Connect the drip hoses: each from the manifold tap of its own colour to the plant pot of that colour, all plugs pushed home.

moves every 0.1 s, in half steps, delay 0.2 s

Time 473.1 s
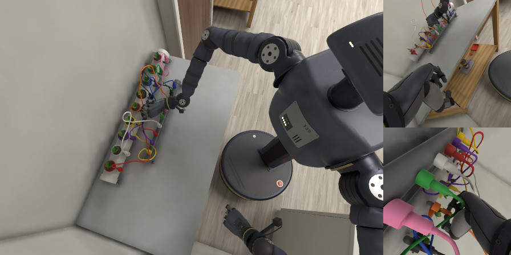C571 R424744364413517546454500411000t518537605i518558608m506545562r490543556l478542551e514683414 L534742233500600500568500426011t517472607i518435608m506457574r490460566l479461560e604652174

R500516504
R498516502
R500516502
R504512502
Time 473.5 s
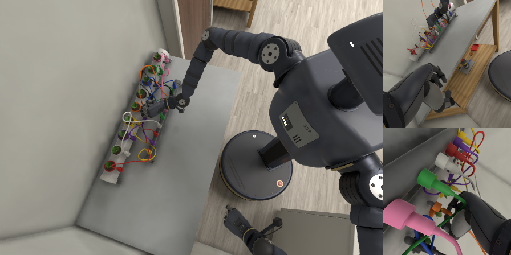C571 R423745364413517546454499411000t518537605i518558608m506545562r490543556l478542551e513684413 L534742233499600500568501426011t517472607i518434608m506457574r490460566l479461560e604652174

hold
hold
hold
hold
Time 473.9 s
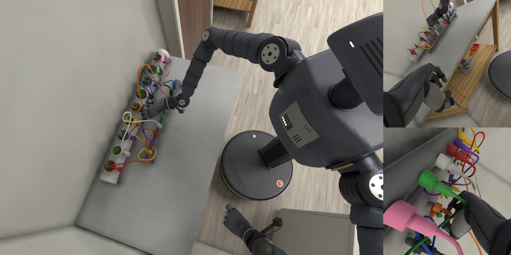C571 R423745364413517546454499411000t517537605i518558608m506545562r490543556l478542551e513684413 L534742233499600500568501426011t517472607i518435608m506457574r490460566l479461560e604652174

hold
R504508502
R504504502t502511494i503487492m500500503r500499502l500499501
R502502502t501502499i501497497m500499508r500499503l501499503
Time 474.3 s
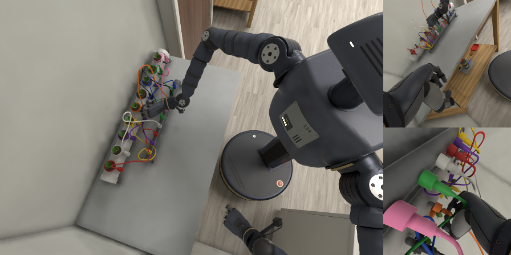C571 R423745364413517546454499411000t517537605i518558608m506545562r490543556l478542551e513684413 L534742233499600500568501426011t517472607i518435608m506457574r490460566l479461560e604652174

R502498502t500495501i500504499m500500508r500498509l501498507
R502484498t500495502i500505500m500499508r500499505
R502474496t499495501m500500505
R502478496i499502500r500500502l500500502
